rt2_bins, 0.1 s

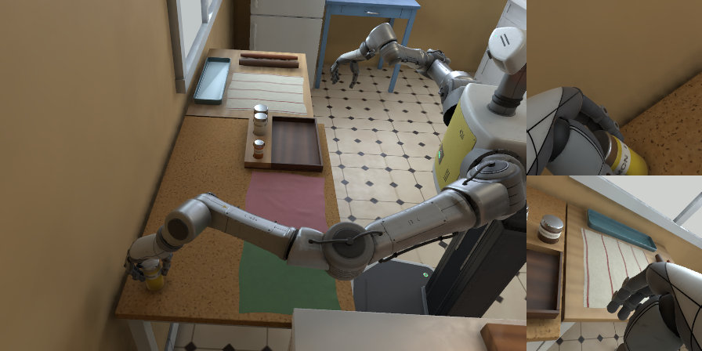R 447 -460 192, -1 0 -100, 92 -39 0, 54, tips 13 16 134, 25 85 135, 6 86 135, -11 86 132. L 863 459 59, 0 0 -100, -98 -18 0, 37, tips 14 -23 134, 25 -74 135, 7 -77 136, -11 -70 131. Base. Camera 509 969 871, 12 -75 -65, -98 -20 5

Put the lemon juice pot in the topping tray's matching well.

0 128 128 128 128 128 128 123 128 128 128 128 128 128 128 128 128 128 128 128 128 128 137 128 128 128 203 128 128 128 128 128 128 128 128 128 128 128 128 128 128 128
